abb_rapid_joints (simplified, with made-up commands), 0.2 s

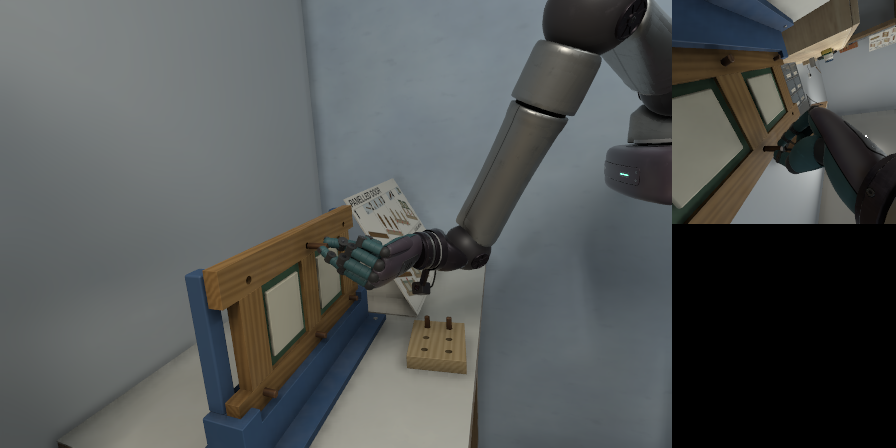R joints -55 78 -27 96 8 -87 -96, 592 351 228, 90 16 41, -2 94 -34, 0, tips 15 36 125, 16 56 126, 6 45 65, -10 42 57, -22 41 52. Torso joints 821. Base. Camera 367 836 377, 39 -90 -21, -92 -38 -9
MoveAbsJ [-55.5,78.4,-27.3,96.1,7.6,-87.4,-95.7], v10, fine, tool0;
g_MoveTo 0.0;
Set_thumb [15.0,35.5,124.5];
Set_index [16.0,55.9,126.0];
Set_middle [6.2,44.7,64.9];
Set_ring [-10.5,42.2,57.0];
Set_little [-21.8,41.0,52.0];
Set_torso [820.9];
Set_base [0.0,0.0,0.0];

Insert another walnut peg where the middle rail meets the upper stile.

MoveAbsJ [-55.0,78.6,-27.6,95.3,7.2,-87.0,-95.4], v20, fine, tool0;
Set_thumb [15.7,43.7,121.6];
Set_index [17.0,48.1,123.3];
Set_middle [6.2,44.7,64.8];
Set_ring [-10.2,42.0,57.1];
Set_little [-21.1,40.1,52.7];
Set_base [0.1,0.0,0.0];
